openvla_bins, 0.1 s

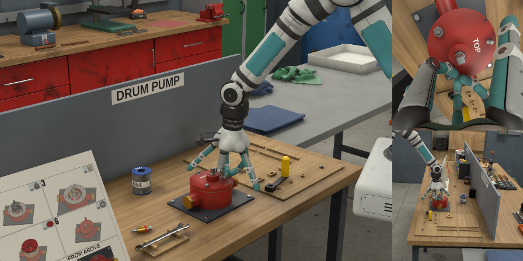R 90 129 1635, -7 93 36, 48 -29 83, 9, tips 0 -12 133, 105 -34 136, 7 10 133, -7 10 133, -105 -34 136. Base. Camera 1613, -1 -94 -35

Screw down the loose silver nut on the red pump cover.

128 128 128 128 133 130 0 128 129 127 126 129 129 128 128 128 128 128 128 129 128 129 128 128 128
